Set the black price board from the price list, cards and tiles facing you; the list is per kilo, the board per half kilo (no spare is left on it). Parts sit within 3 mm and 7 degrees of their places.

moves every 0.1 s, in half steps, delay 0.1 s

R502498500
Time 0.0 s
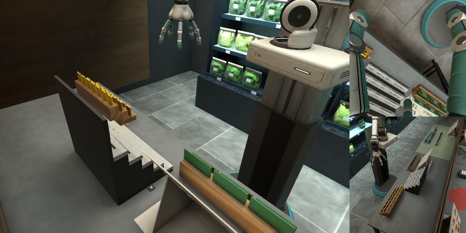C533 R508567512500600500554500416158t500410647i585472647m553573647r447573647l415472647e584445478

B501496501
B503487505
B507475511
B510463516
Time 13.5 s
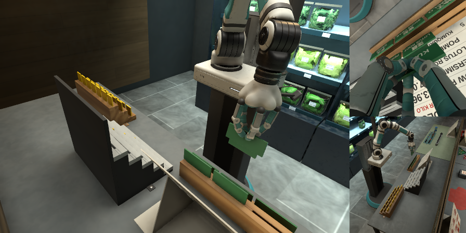C533 R553592377491599490427487433013t500491646i510497649m509514646r491514646l489497648e561482474

R413502570502502501500i493505496l505503497
R410510565i494505496
R409518563502500501500
R410526559t500502498
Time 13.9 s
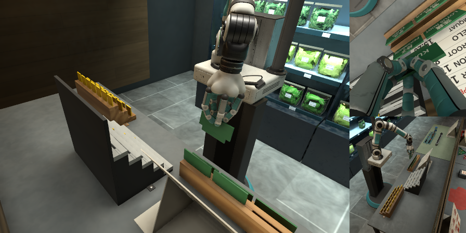C533 R534593392492599491427488433013t500491646i510497649m508514646r491514646l489497647e558479484

R410532554502500501500
R411540551l504503497
R415550548
R417560542502500501500l504504497
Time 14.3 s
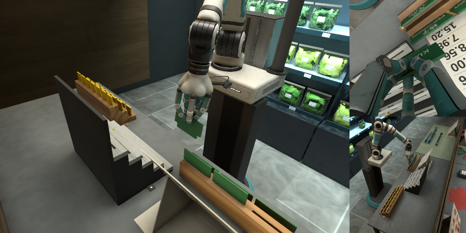C533 R514600404492599492427489433013t500490645i510497649m508514646r491514646l489497647e554479485

R421568535
R429578525
R439584516i495505497
R455582507
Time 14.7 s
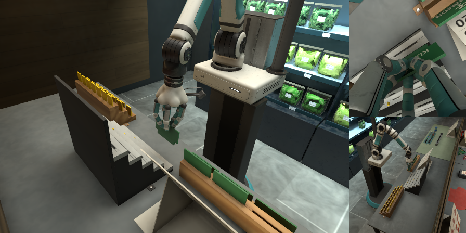C533 R497615411493599493427490432013t500491645i510497649m508514646r491514646l489497647e544482477

R470572502
R482556498
R489538496
R496520499
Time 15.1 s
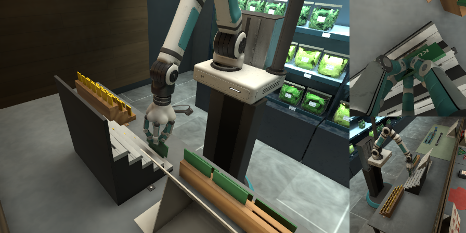C533 R489631412492599493427490433013t500491645i510497649m508514646r491514646l489497647e534489467

Rt500502498i495506496
hold
hold
hold
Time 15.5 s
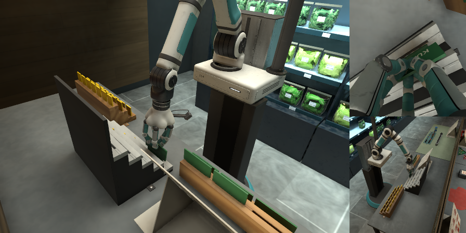C533 R489634411492599493427489433013t500490645i510498649m508514646r491514646l489497647e533491465

Rt500502499
hold
R499500502499500496500i496506497
R500504500501498492500
R500506500
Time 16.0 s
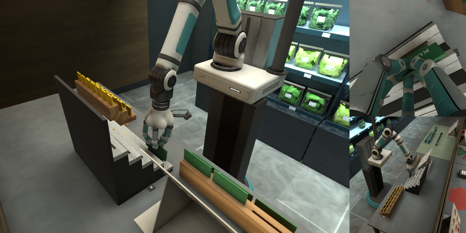C533 R489634411494600493427491432013t500490645i510498649m508514646r491514646l489497647e532491465

R498508499
R499510502
R497512501
R496514501497500501500
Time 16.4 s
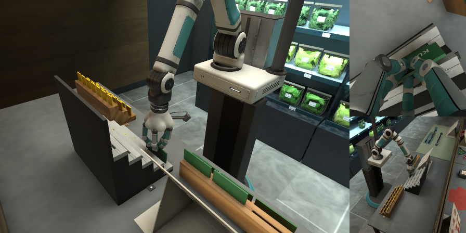C533 R489636411496600494427492432013t500490645i510498649m508514646r491514646l489497647e530493463

R496516499494500504500
R498512499494500506500l503504498
hold
hold
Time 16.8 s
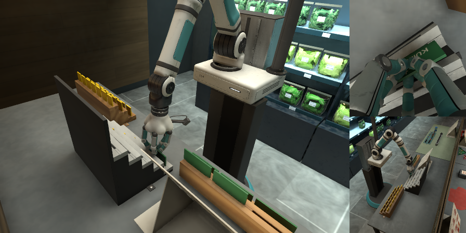C533 R488639410493599490428488432013t500490645i510497649m508514647r491514646l489497647e529494462

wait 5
Rt500499499i499506498m499495498r501496498l501503498
Rt500492500i508503499m502499499r499500499l494501499
Rt500485501i516500500m505503500r496504500l487499501
Rt500484501i518499500m505504500l485498501
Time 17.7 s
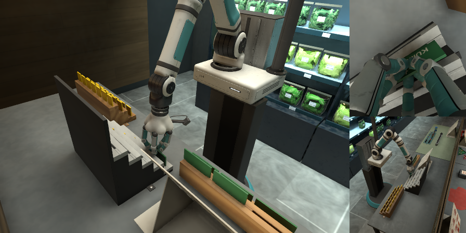C533 R488639410493599490428488432015t500488644i511497648m509515647r491514646l488497646e529494462

Rt500490500i515498499m505504500r495505501l487497501
Rt500497500i509497498m504504500r495505501l492497500
R497494501i503497499m504505501r495506502l498498500
R497488501t500502501i498499500l502500500
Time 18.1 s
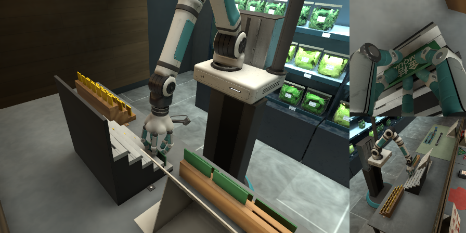C533 R488639410493599490428488432029t500473645i527495647m513517645r488516645l474494647e529494462

R499480504r496506503l503500500
R501472504i496500500m501503502
R509464499m500501501r499503501l502500500
R522460491t500501500m498499500r502499499
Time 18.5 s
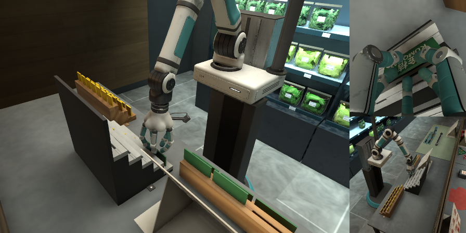C533 R488635410493599490428488432036t500475646i525494647m516521647r484521647l476493647e531492464

R541454481m498498499r503497499
R555448471i499500500
R569448463
R577452458i499499500l501499500
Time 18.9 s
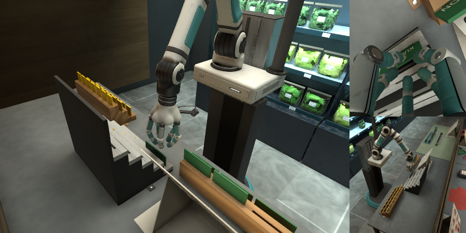C533 R496626405492599490428488432033t500476646i524494647m514520647r486520647l477493647e539487468

R581460453i499499500m500499500
R584468450500502500500
R586476450
R587482449500500500500
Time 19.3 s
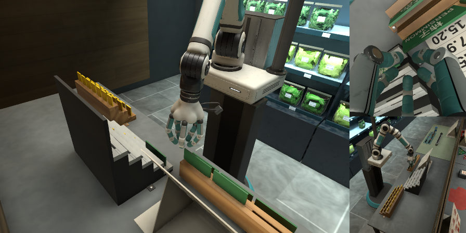C533 R513617395492599491427487433032t500476646i523493647m514519646r486519647l478493647e548485469

R588486447
R588492447
R588498445
R586504444
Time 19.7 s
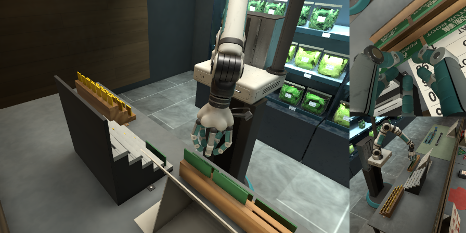C533 R533614383491599491427487433032t500476646i523493647m514519646r486519647l478492647e554486464

R584508443500500500500
R584512443
R583518443498500499500
R581524442
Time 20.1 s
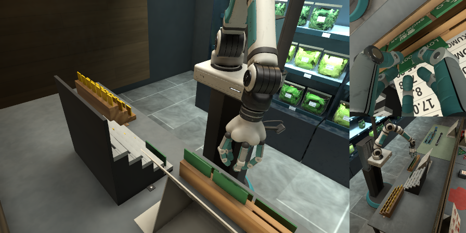C533 R549616371491599492427487433032t500476646i523493647m514519646r486519647l478492647e560491455

R576530443
R572534443497500501500
R560538447
R546540455
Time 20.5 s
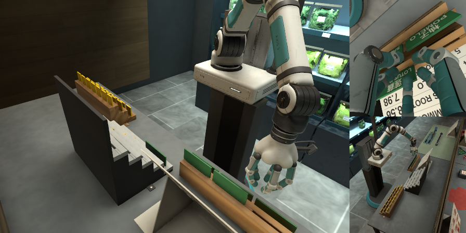C533 R566622358490599491427487433032t500476646i523493647m514519646r486519647l478492647e568500444

R532536465
R520528475
R509516486
R503506497
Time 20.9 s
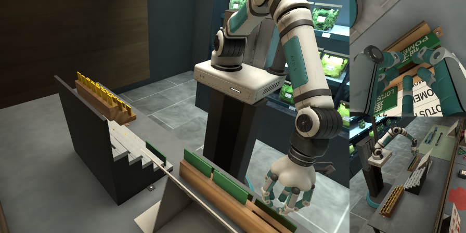C533 R576631348490599491427486433032t500476646i523493647m514519646r486519647l478492647e571509435

hold
R499498504500500500500
hold
hold
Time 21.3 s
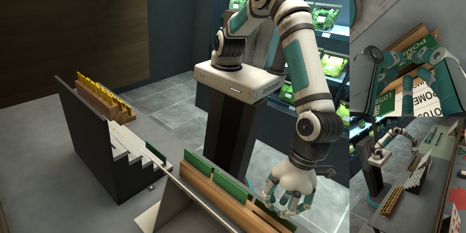C533 R576633347490599491427486433032t500476646i523493647m514519646r486519647l478492647e572510435

R501504504
R501514504
R501522504
R501522504t500499501l501501500
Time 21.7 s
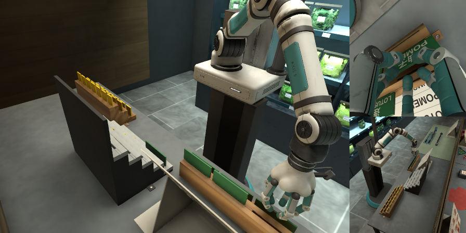C533 R577635347490599491427486433032t500476646i523493647m514519646r486519647l478492647e572510434

R501518504t500503501i496501500m498497500r502497500l504502500
R499510502t500504500i495502500m497496500r503496500l505502500
R499504502t500506500r503496500l506502500
Rt500506500i495502500m497496500r503495500l506502500
